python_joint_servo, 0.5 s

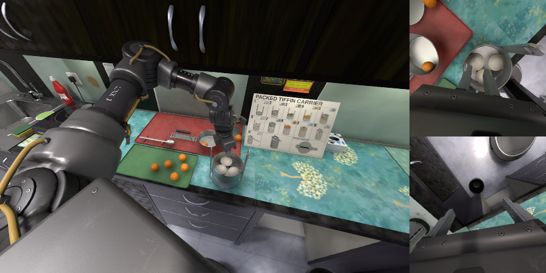R joints -4 132 -6 119 -58 31 128, 355 -523 327, 0 0 -100, 0 100 0, 110. L joints 103 31 -112 110 -63 -1 -55, 528 190 158, 15 -13 -98, -68 -74 -1, 26. Torso joints 797. Base. Head 33 44. Camera 119 44 657, 61 39 -69, 54 -84 0
right.servo_j([-0.078, 2.311, -0.099, 2.083, -1.005, 0.538, 2.235])
right.gripper.move(0.110)
left.servo_j([1.800, 0.549, -1.960, 1.916, -1.098, -0.021, -0.964])
left.gripper.move(0.026)
torso.move(0.797)
base.move(0.000, 0.000, 0.000)
head.move(0.570, 0.768)

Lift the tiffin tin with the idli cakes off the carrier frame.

right.servo_j([-0.079, 2.312, -0.097, 2.085, -1.005, 0.538, 2.237])
left.servo_j([1.808, 0.345, -1.983, 2.040, -1.177, 0.051, -1.039])
